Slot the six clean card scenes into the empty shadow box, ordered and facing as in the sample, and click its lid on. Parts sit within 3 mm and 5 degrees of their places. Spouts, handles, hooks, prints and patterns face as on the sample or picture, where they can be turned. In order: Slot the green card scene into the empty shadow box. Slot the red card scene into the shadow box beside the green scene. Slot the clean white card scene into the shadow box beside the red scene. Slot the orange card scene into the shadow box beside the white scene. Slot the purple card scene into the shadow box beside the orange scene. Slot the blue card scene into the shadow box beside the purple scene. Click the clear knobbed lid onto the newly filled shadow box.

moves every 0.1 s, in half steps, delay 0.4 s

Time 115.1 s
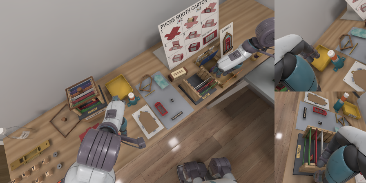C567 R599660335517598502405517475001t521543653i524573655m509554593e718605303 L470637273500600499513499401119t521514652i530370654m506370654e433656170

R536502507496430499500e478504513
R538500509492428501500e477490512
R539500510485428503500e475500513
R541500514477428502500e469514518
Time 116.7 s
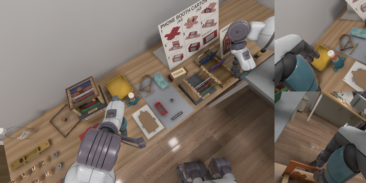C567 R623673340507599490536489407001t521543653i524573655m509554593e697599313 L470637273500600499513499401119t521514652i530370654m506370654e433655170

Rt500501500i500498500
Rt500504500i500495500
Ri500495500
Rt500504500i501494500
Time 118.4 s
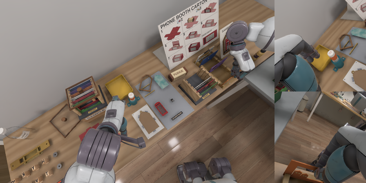C567 R623673340507599491536489407000t521548653i525565655m509554587e696598312 L470637273500600499514499401119t521514652i530370654m506370654e433655170

R483440462535542512500t502511497m500501497
R453462481512560505500e505472485
R434482496500568500500e479492509
R432492502497570500500m500501499e482518518
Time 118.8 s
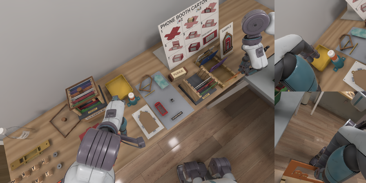C567 R624656337501600507534507406000t521548653i525565655m509554583e706587305 L469637273500600499513499401119t521514652i530370654m506370654e433655170

R439498500499572502500e489538522
R443500501499572502500
R445502506499570502500
R445502508500570503500
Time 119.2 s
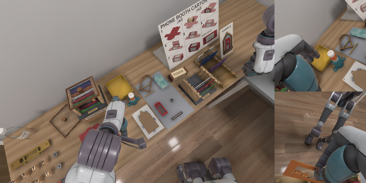C567 R616646332505597524495524403000t521548653i525565655m509555580e710581300 L470637273500600499514499401119t521514652i530370654m506370654e433655170

R447502510500572503500e500508503
R451502511500572503500
R456502515500570503500
R457500516500570503500
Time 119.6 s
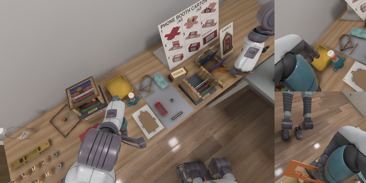C567 R604645332517597518447524419000t521548653i525565655m509556579e707585303 L470636273500600499513499401119t521514652i530370654m506370654e433655170

R459502517500572503500e500492497
R462502517500572506500e503496497
R470500516501570508500e514508496
R478498513503570515500e528512489
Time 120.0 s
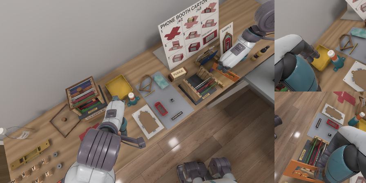C567 R594645334523597507413524458000t521548653i525565655m509556579e706584303 L470637273500600499513499401119t521514652i530370654m506370654e433655170

R485500505506572521500e543520484
R489498501510572525500
R490498494513566525500
R485500487514560520500e525508490
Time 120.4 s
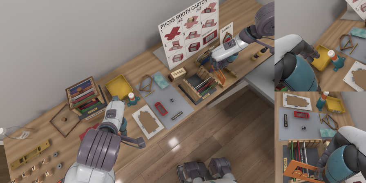C567 R586645337521598495403522508000t521548653i525565655m509556579e707582303 L469637273500600499513499401119t521514652i530370654m506370654e433655170

R479502485515560516500e498542517
R469506487515564513500e473542535
R465510488512560510500e446518538
R468516491509546505500e437498533
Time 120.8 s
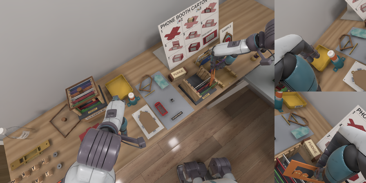C567 R583644338502600495418505557000t521548653i525565655m509556579e715582298 L470636273500600499513499401119t521514652i530370654m506370654e433655170

R475518495504530501500e448490524
R489518498503514500500
R497516500501504498500
R502514501
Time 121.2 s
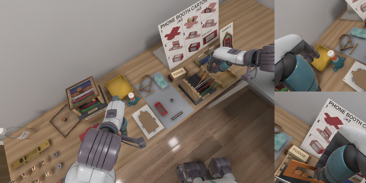C567 R576645335492599507452490587000t521548653i525565655m509556579e710589303 L470637273500600499514499401119t521514652i530370654m506370654e433655170

R502510501
R500504500
hold
hold
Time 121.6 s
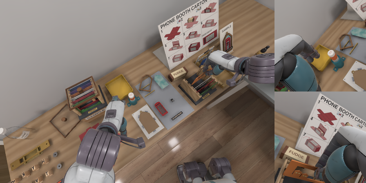C567 R573648335493599510465488593000t521548653i525565655m509556579e703588307 L470637273500600499513499401119t521514652i530370654m506370654e433655170

hold
R502504501
R503510503500502500500
R502516501
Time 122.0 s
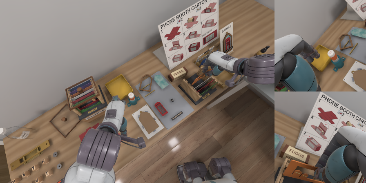C567 R573649335493599510464488593000t521548653i525565655m509556579e703589307 L470637273500600499513499401119t521514652i530370654m506370654e433655170

R499520502
R499532502
R500546500e496520507
R500558500498500499500e497526510
